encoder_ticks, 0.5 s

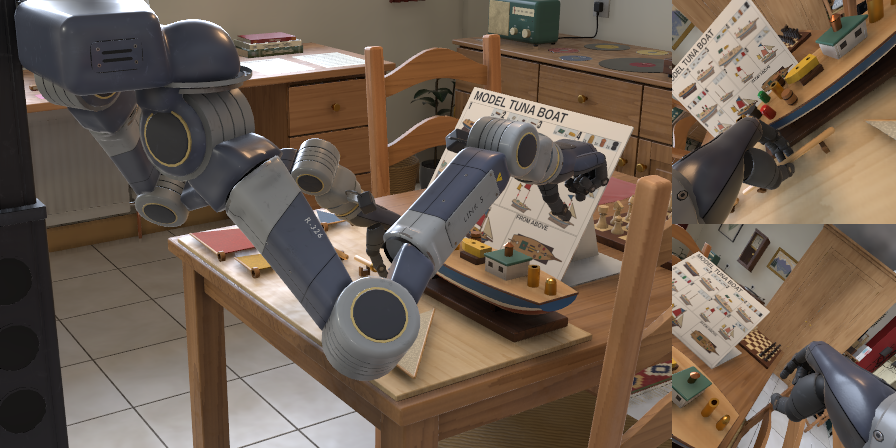R joints 62 53 -61 97 51 -50 1, 615 -276 230, 48 13 -87, 84 22 50, 13, tips 15 27 124, 15 67 125, 6 43 74, -10 41 66, -22 39 60. L joints 24 39 -75 94 4 -79 56, 523 38 42, 9 0 -100, -100 1 -9, 5, tips 15 -37 124, 24 -58 125, 6 -57 125, -10 -42 56, -22 -42 51. Torso joints 523. Base. Camera -359 -1230 651, 50 81 -32, 85 -52 -1
2756,2652,1355,3152,2632,1477,2058,13,15,27,124,15,67,125,6,43,74,-10,41,66,-22,39,60,2321,2495,1197,3121,2095,1154,2680,5,15,-37,124,24,-58,125,6,-57,125,-10,-42,56,-22,-42,51,523,0,0,2048

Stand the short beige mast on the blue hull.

2756,2652,1355,3152,2632,1477,2058,14,15,27,124,15,66,125,6,43,74,-10,41,66,-21,39,59,2319,2503,1199,3126,2103,1145,2681,0,16,-49,120,23,-53,123,6,-51,122,-11,-43,56,-21,-41,52,523,0,0,2048
